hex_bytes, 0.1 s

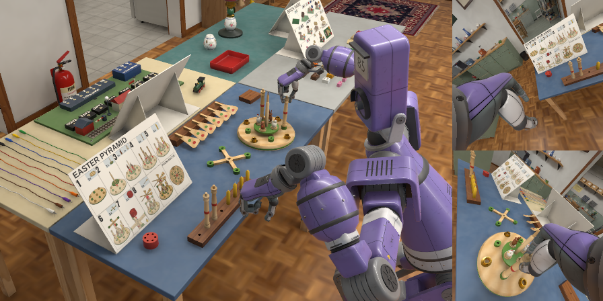R 249 1000 1770, -5 100 0, -98 -5 -19, 6, tips 16 30 125, 16 57 126, 6 45 63, -10 43 55. L 75 825 885, 0 100 0, 97 0 -26, 24, tips 15 -19 124, 15 -75 126, 6 -43 74, -10 -40 66. Base. Camera 1167, 0 58 81, 100 0 0

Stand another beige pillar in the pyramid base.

800800800800800800E757FE7EA8017FB818803800800800800800800800800800800800800BF6800800800800800800800800800800800800800800800
